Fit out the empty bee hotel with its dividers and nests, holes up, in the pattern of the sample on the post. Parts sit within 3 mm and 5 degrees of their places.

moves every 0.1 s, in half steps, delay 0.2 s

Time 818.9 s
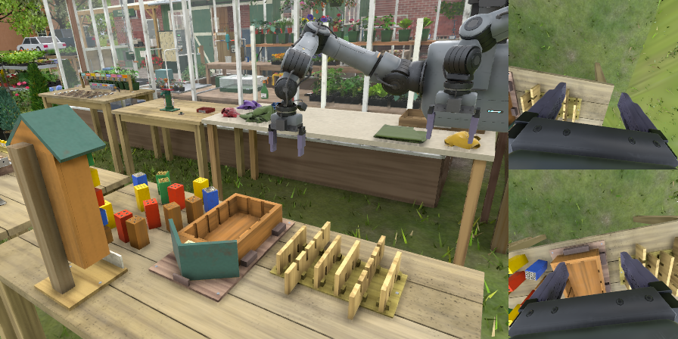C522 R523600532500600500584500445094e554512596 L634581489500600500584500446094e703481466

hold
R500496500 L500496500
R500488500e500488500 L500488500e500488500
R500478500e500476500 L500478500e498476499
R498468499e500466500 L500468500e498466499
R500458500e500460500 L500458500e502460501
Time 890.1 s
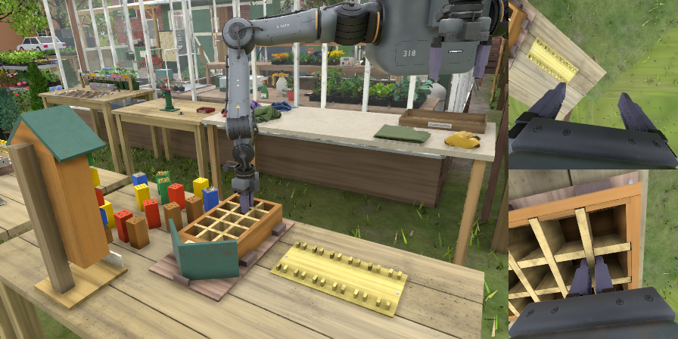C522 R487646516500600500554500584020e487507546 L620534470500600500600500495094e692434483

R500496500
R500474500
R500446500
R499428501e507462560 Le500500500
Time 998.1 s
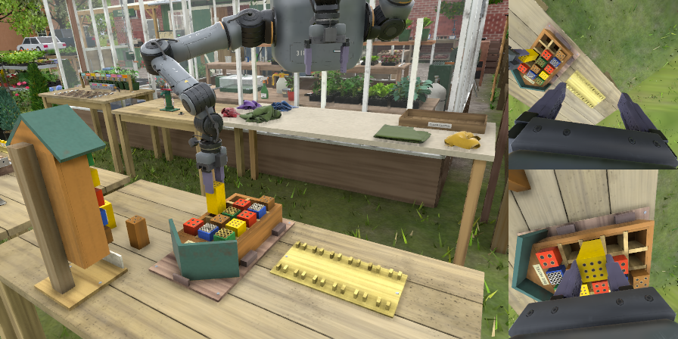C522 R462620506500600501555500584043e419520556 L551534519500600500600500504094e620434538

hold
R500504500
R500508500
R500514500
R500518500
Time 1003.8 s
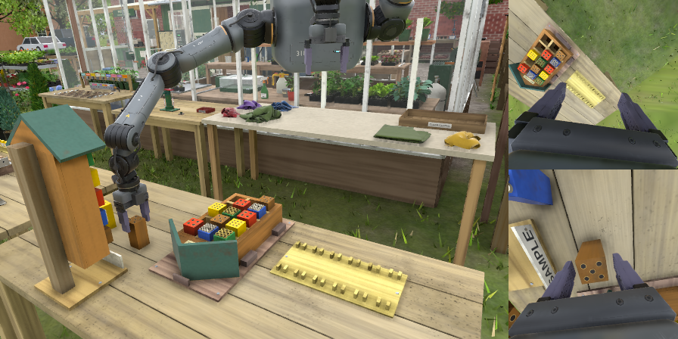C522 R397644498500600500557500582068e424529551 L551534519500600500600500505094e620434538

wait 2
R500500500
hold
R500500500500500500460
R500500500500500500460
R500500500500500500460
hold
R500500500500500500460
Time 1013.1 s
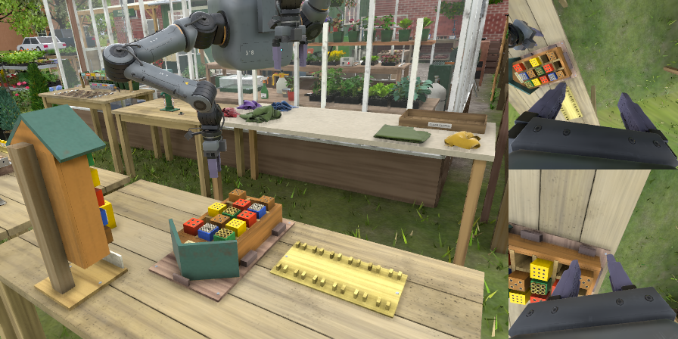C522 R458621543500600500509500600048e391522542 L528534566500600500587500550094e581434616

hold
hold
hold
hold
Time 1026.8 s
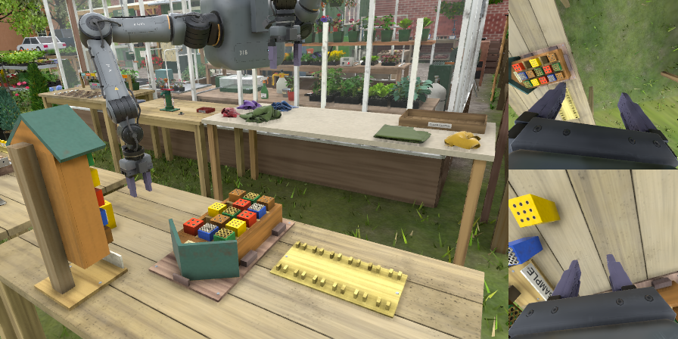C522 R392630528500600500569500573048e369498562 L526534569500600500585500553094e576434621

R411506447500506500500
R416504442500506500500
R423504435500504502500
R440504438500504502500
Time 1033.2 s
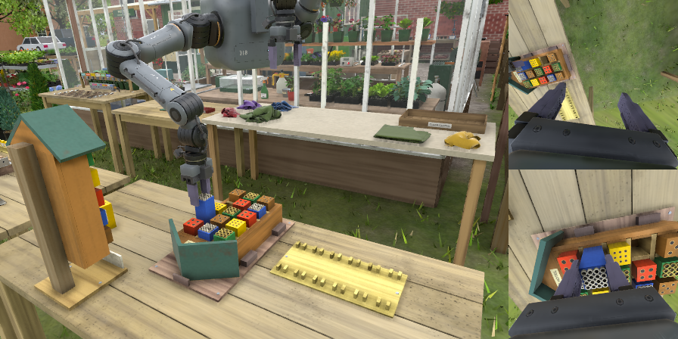C522 R451625496500600500555500584043e398519532 L526534569500600500585500553094e576434621

R500524500
R500524500
R500524498
R500524500
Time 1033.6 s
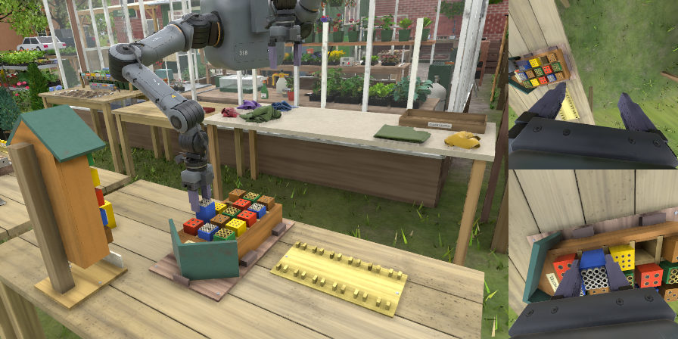C522 R451630496500600500554500584043e400521531 L526534569500600500585500553094e576434621

R500524500
R500524500
R500522500
R500522500
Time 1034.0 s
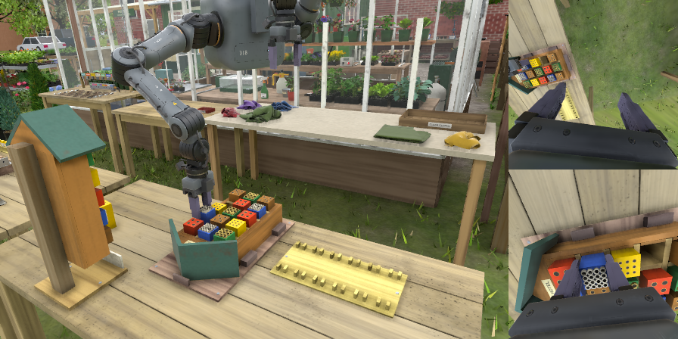C522 R451636496500600500554500584043e402523531 L526534569500600500585500553094e576434621

R500518500
R500510500
hold
hold
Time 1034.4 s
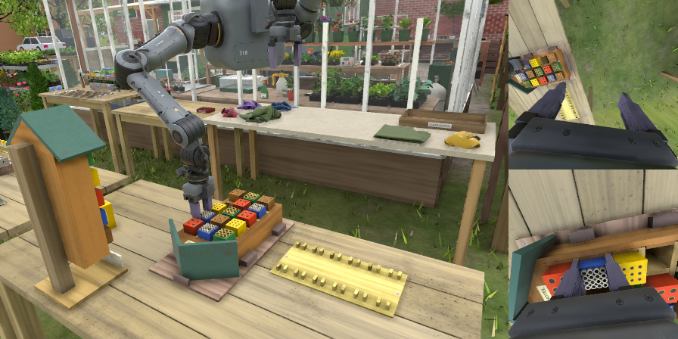C522 R451640496500600500555500584043e404526531 L526534569500600500585500553094e576434621

R500500500
hold
hold
hold
R500500500500500500510
R500500500500500500504
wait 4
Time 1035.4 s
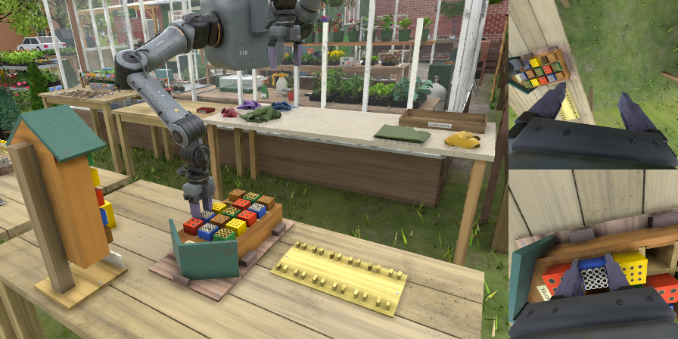C522 R451640496500600500555500584047e404526531 L526534569500600500585500553094e576434621

R500486500
R500452500
R486434502
R452452515500502500500
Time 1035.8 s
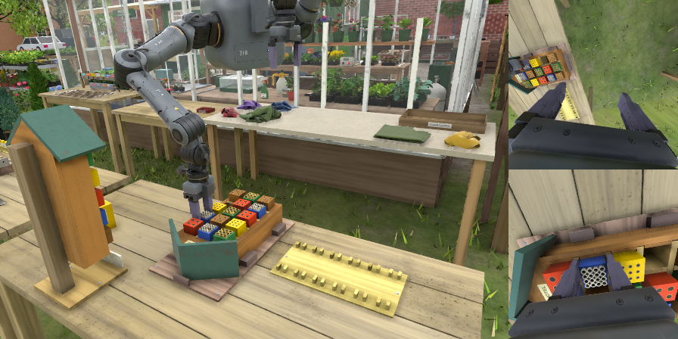C522 R452637496500600500554500584047e403525531 L526534569500600500585500553094e576434621

R419478528500504500500
R404492535500504500500
R402498535502504500500
R400502535502506500500
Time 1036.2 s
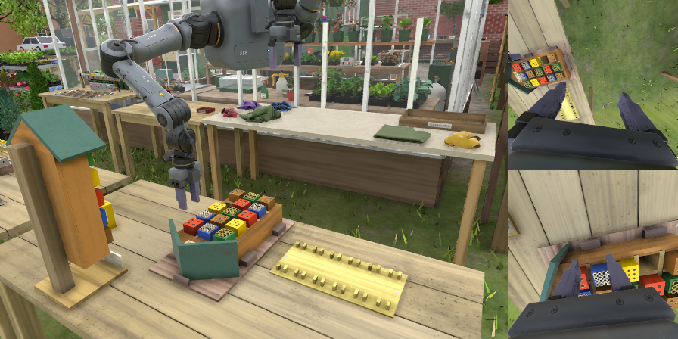C522 R439628500500600499556501583047e392518536 L526534569500600500585500553094e576434621

R398502536500506500500
R398502536500504500500
R400504535500504500500
R400504533500506500500
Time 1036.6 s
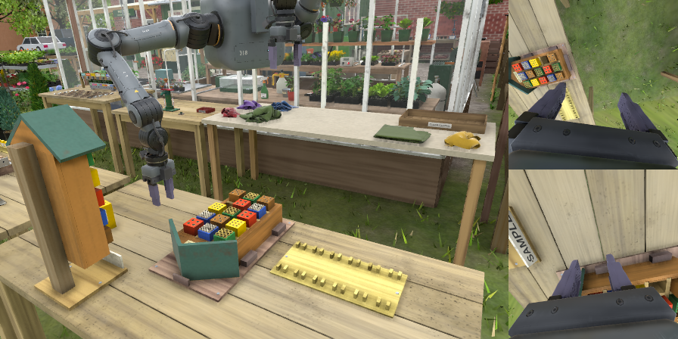C522 R416628508500600500559500580047e380510547 L526534569500600500585500553094e576434621

R398504536500506500500
R400504535500504500500
R398504536500504500500
R400506533500506500500e482476531
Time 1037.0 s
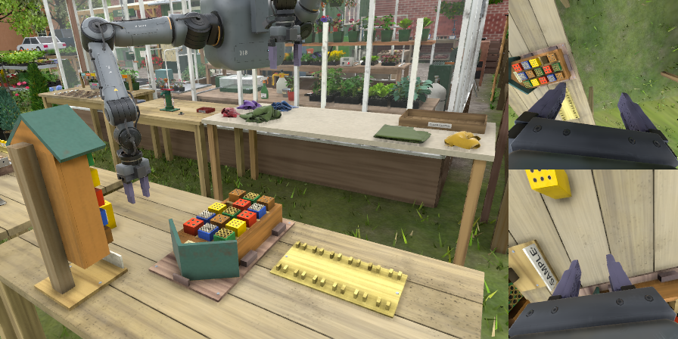C522 R394629516500600500562500578047e373501556 L526534569500600500585500553094e576434621

R400506535500506500500
R404508535500504500500
R411508530500504500500
R435510522
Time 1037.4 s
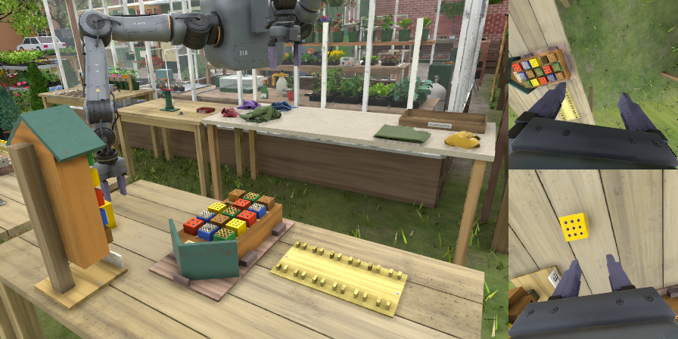C522 R371630524500600500565500576047e369496562 L526534569500600500585500553094e576434621

R458508515500502500500
R481504507
hold
hold
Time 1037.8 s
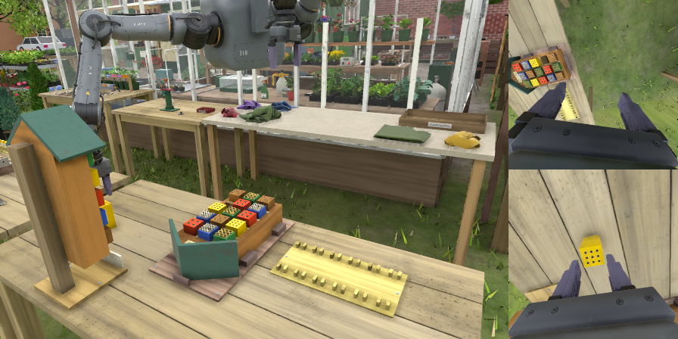C522 R358632528501600500567500574047e369496563 L526534569500600500585500553094e576434621

R502526500500500502521
R502552500
R504558499
R500546500
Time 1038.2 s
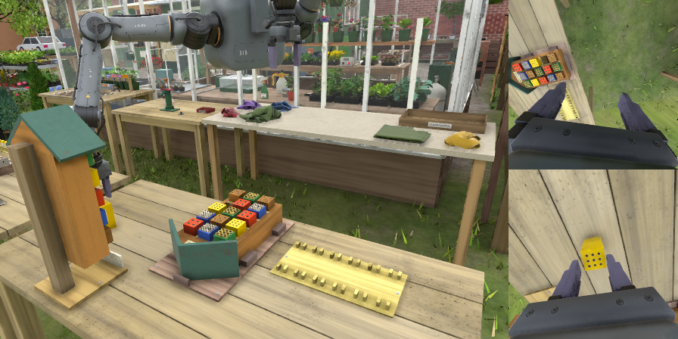C522 R358636528500600500567500574047e369497562 L525534569500600500585500553094e576434621

R500524500
R500508500
hold
hold
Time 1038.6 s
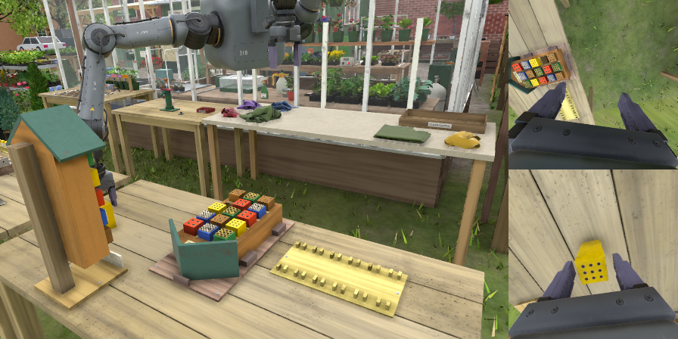C522 R359644528500600500567500574068e372505556 L526534569500600500585500553094e576434621

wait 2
R500498500500500500460
R500500500500500500460
R500500500500500500460
hold
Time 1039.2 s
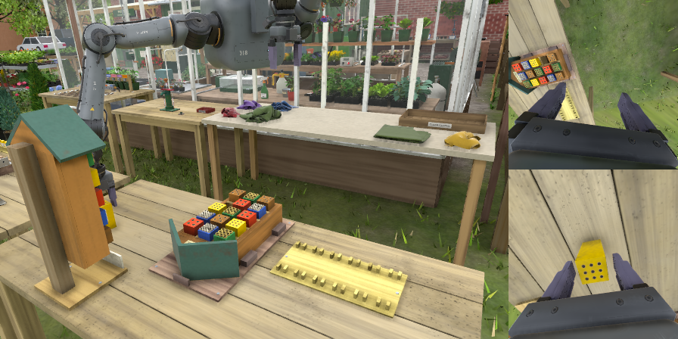C522 R359644528500600500567500574068e372505556 L526534569500600500585500553094e576434621

R500500500500500500460
R500500500500500500460
R500500500500500500490
R500500500500500500490
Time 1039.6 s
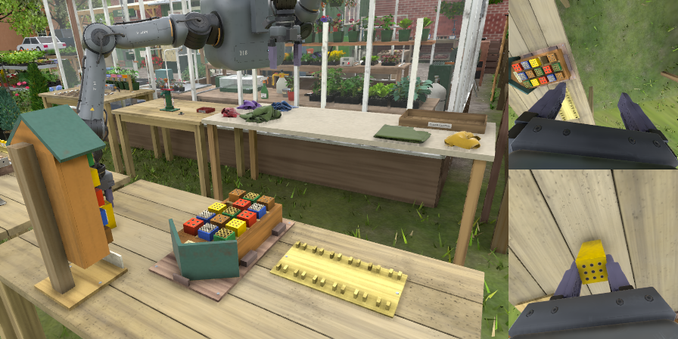C522 R359644528500600500567500574043e372505556 L526534569500600500585500553094e576434621

R500488500500498500490
R502464500
R520446497
R552440494500498500500
R582444492500496498500
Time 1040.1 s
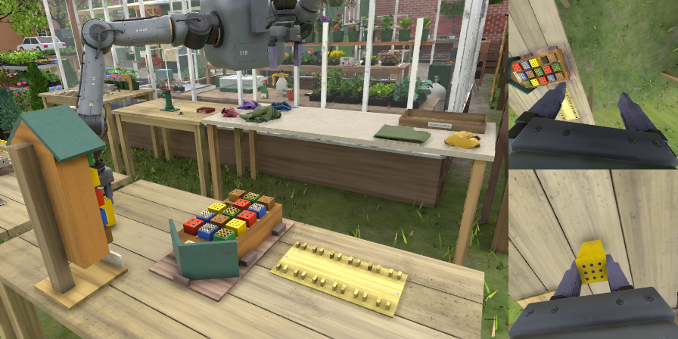C522 R359639528499600500566500575043e371502558 L526534569500600500585500553094e576434621

R592452492500496498500
R596460492500496500500e493490517
R600464491
R600466491502496500500
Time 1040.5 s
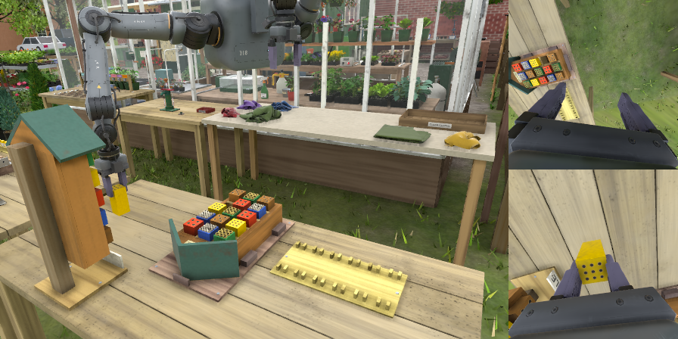C522 R377627527500600500564500577043e369493564 L526534569500600500585500553094e576434621

R600470491
R602472491500496498500
R602472491500496498500
R602474491500496500500
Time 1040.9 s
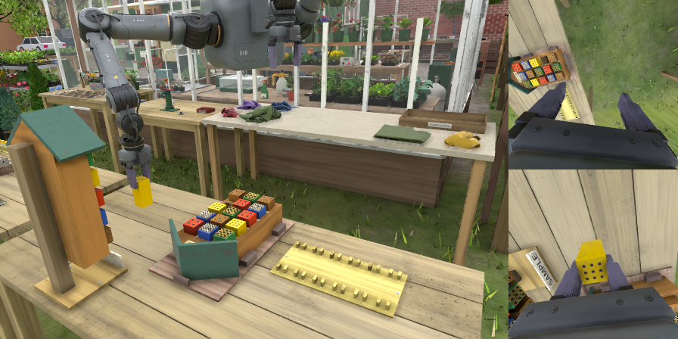C522 R400620524500600500562500578043e369494564 L526534569500600500585500553094e576434621

R604478490500496500500
R604480490500496500500
R604482490502496500500
R604484490502496500500
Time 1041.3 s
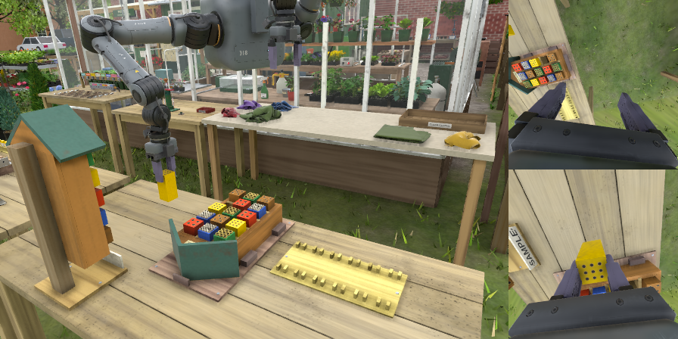C522 R423614522500600499560500580043e372500557 L526534569500600500585500553094e576434621

R606486490500496500500
R604492490500496500500
R604498490500496500500e572540439
R602508491500496500500
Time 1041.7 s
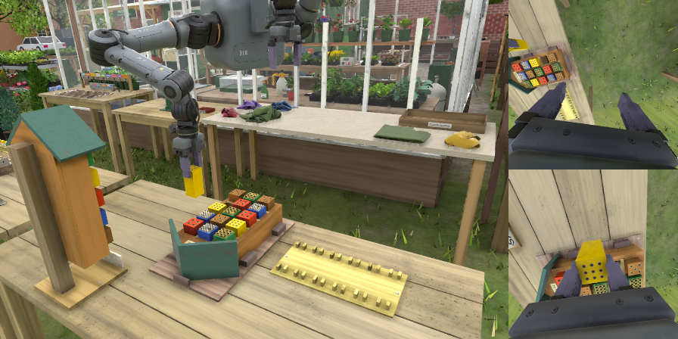C522 R446611520500600500557500582043e382510544 L526534569500600500585500553094e576434621

R596522490
R572536495500498500500
R538542498
R512534498
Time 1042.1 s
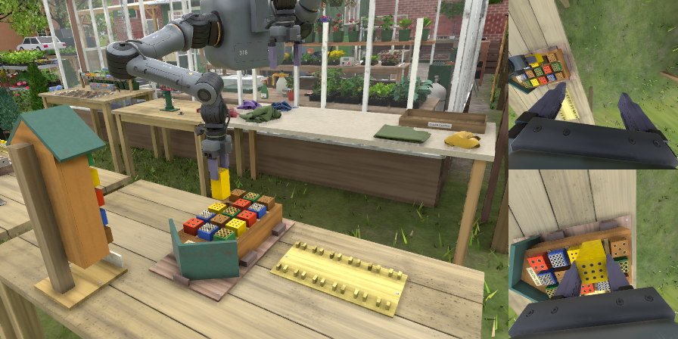C522 R468614518500600500555500583043e399519532 L526534569500600500585500553094e576434621

R502516500
hold
hold
R498508500
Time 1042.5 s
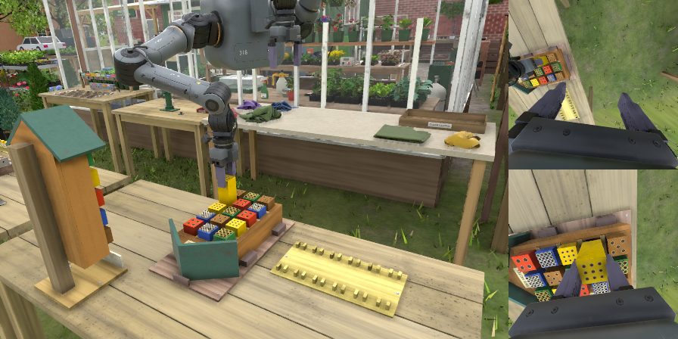C522 R471620518500600500555500584043e404524529 L526534569500600500585500553094e576434621

R498516500
R500518500
R500518500
R500520500
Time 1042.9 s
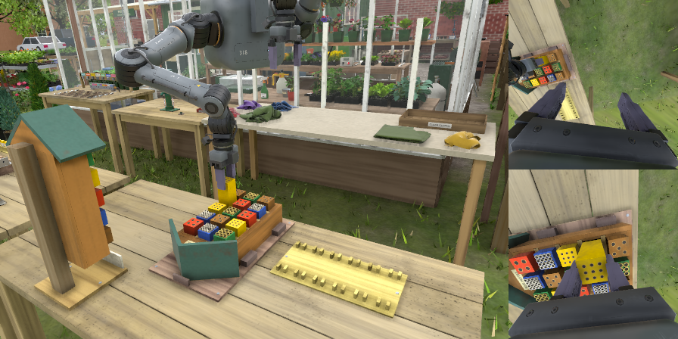C522 R470623518500600500555500584043e404524530 L526534569500600500585500553094e576434621

R500520500
R500522500
R500524500
R500524500500500498500
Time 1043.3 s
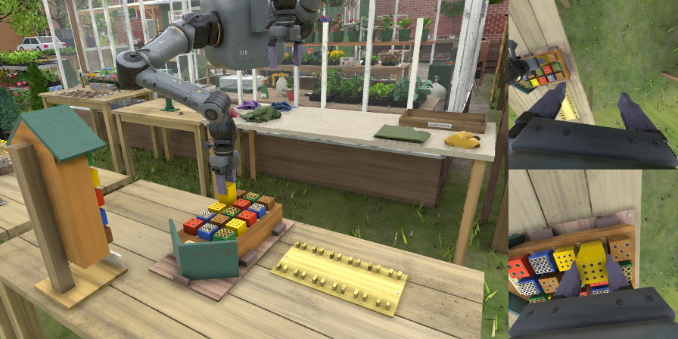C522 R470627518500600500555500584043e405526530 L526534569500600500585500553094e576434621

R500522500
R500524500
R500524500
R500524500
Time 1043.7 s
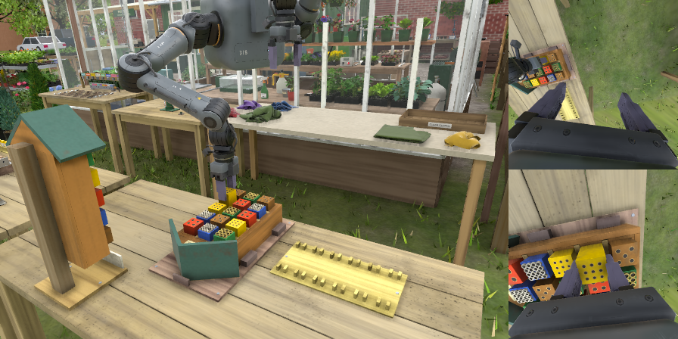C522 R470633518500600500555500584043e406529530 L526534569500600500585500553094e576434621

R498524500
R500522500
R500518500
hold
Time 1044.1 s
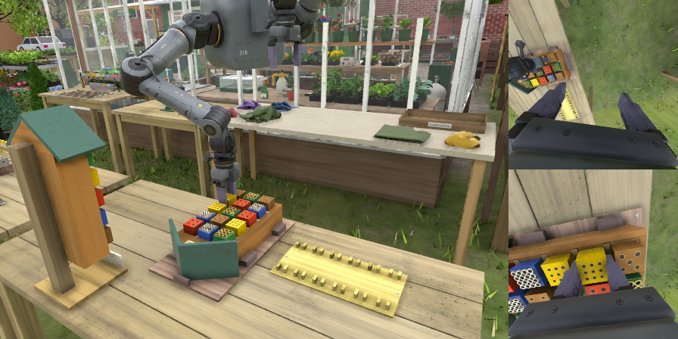C522 R470638518500600500555500584043e407531531 L526534569500600500585500553094e576434621

R500502500
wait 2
R500502500500500500510
R500502500500500500505
hold
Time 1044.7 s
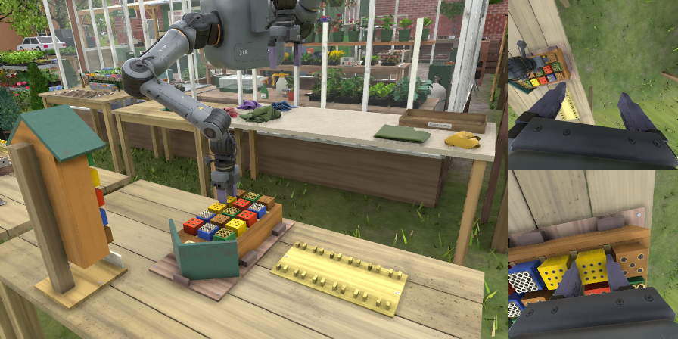C522 R470640518500600500555500584043e408532531 L526534569500600500585500553094e576434621

hold
R500484500
R500454500e489474494
R500450500
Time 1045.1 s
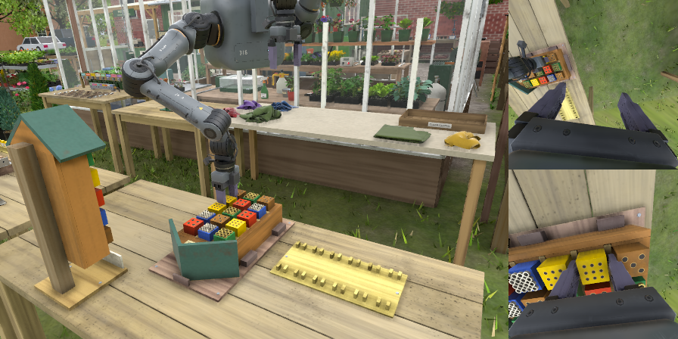C522 R470640518500600500555500584050e408532531 L526534569500600500585500553094e576434621

R500474500
hold
hold
R500500498
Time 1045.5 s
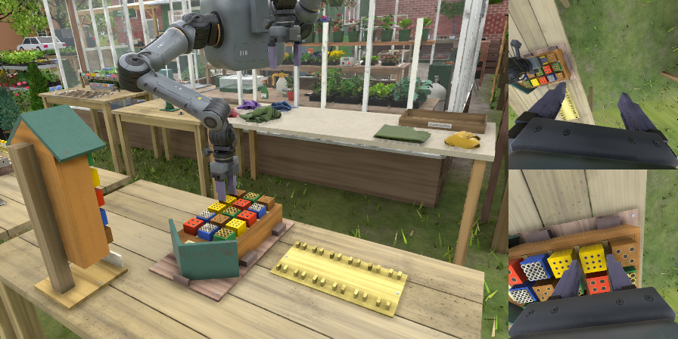C522 R470632518500600500555500584048e406528530 L526534569500600500585500553094e576435621

hold
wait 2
R490480502500500500540
R481458505500500500540
R469438507500500500540
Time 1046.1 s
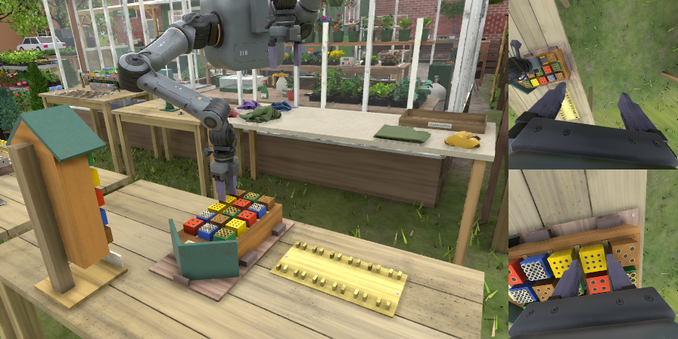C522 R470632518500600500555500584048e406528530 L526534569500600500585500553094e576434621

R461426510500500500540
R459420508500500500540
R461424508502500500534
R469440507
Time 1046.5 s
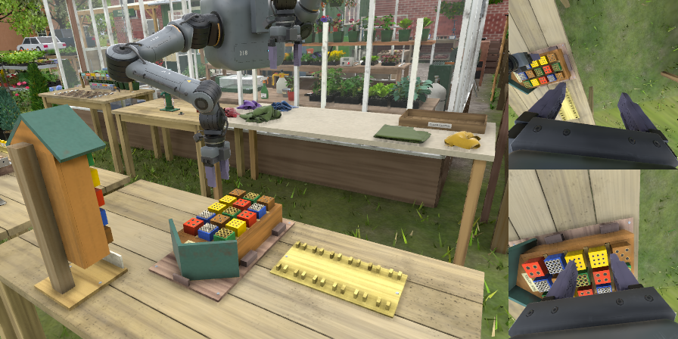C522 R463617520501600500555500584067e398521533 L526534569500600500585500553094e576435621

R479458505500500502500
R490480502
hold
R500500500
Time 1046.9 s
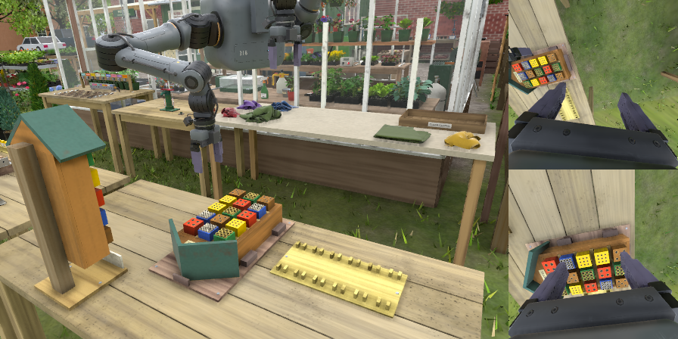C522 R457605521500600500555500584094e390513537 L526534569500600500585500553094e576435621

hold
R500500500
hold
hold
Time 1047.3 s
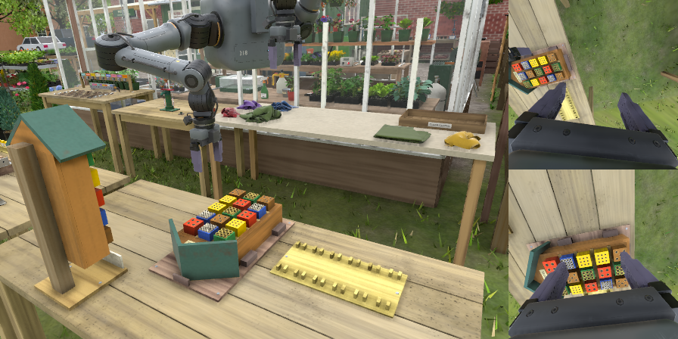C522 R457605521500600500555500584094e390513537 L526534569500600500585500553094e576435621

hold
hold
hold
hold
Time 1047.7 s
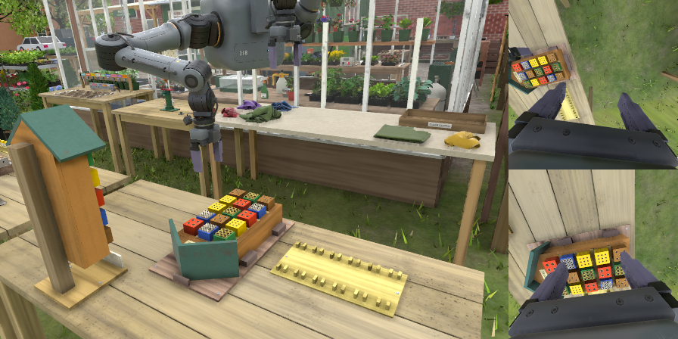C522 R457605521500600500555500584094e390513537 L526534569500600500585500553094e576434621

hold
hold
hold
hold
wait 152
done
